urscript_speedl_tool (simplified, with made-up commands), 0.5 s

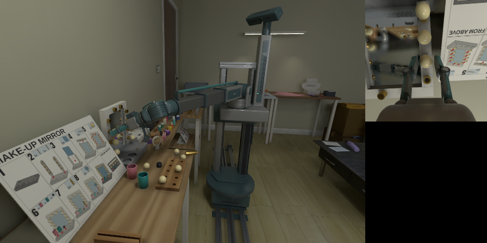R -308 312 849, -88 46 12, -15 -2 -99, 37. Base. Camera 492, 0 29 96, 100 -1 0

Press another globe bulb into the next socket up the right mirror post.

speedl(in_tool([0.031, -0.024, -0.082, 0.02, 0.16, 0.23]), a=5)
rq_move(158)
set_base([0.000, 0.000, 0.000])
